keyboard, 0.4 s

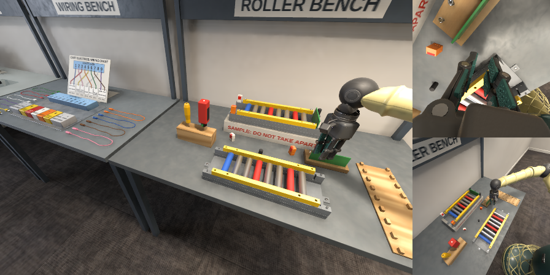R 442 425 466, -1 100 -1, 10 -1 -99, 24. Base. Camera 542, 0 61 80, 100 0 0

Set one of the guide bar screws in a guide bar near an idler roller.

> d106 f8 w44 q13
